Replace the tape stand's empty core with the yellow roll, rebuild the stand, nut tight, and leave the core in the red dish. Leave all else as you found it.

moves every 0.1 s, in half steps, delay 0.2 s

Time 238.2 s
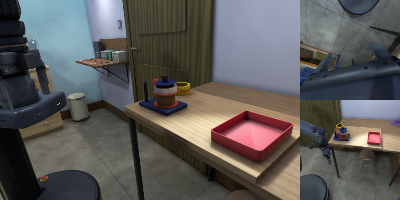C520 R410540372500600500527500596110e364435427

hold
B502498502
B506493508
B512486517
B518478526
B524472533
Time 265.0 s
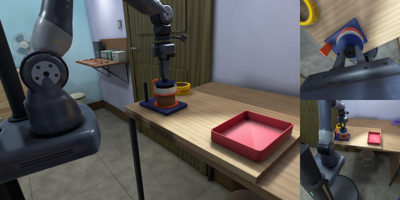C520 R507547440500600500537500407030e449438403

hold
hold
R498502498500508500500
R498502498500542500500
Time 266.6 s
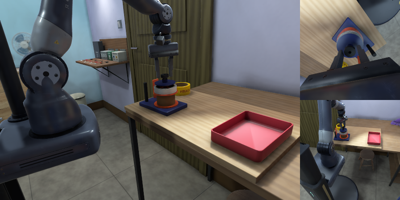C520 R507547440500600500400500496041e449438403

R498500498502600500500
R500500498500600500500
R500498498500598500500
R498498500500598500500
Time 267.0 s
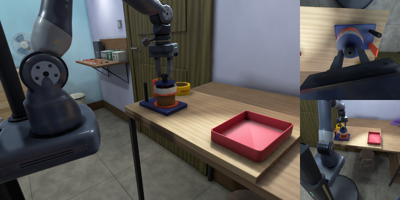C520 R507547440500600500425500566041e449438403

R498500500502598500500
R500500498502600500500
R500500498500592500500
R500500498500556500500
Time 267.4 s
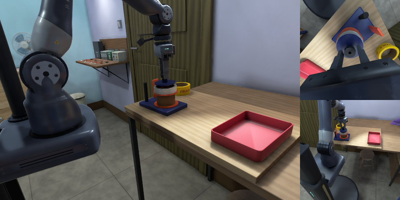C520 R507547440500600500499500600041e449438403

R498498500500520500500
R498498498
R500498498500498500460
R500500498
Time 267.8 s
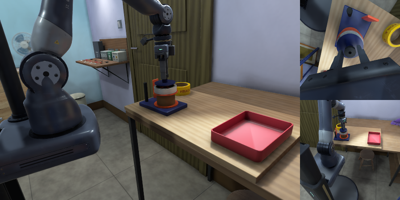C520 R507547440500600500525500597041e449438403

hold
hold
R498500498500494500500
R498500498500458500500
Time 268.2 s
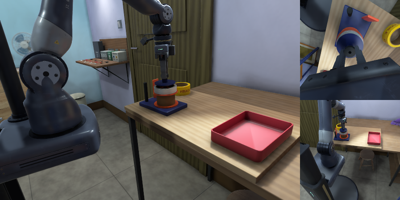C520 R508547440500600500524500597030e449438403

R498498498500420500500
R498498498500406500500
R498498498500404500500
R498498498500402500500
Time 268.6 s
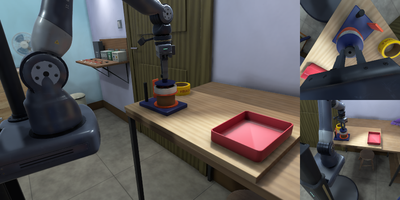C520 R508547440500600500484500599030e449438403

R498498498500400500500
R498498498500400500500
R498498498500402500500
R498498498498402500500
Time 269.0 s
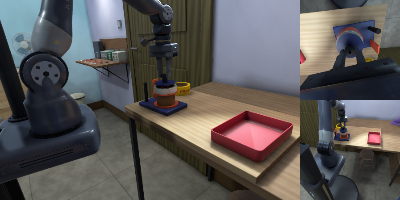C520 R507547440500600500421500561030e449438403

R498496498498400500500
R498496498500402500500
R498496498500400498500
R498496498500402498500
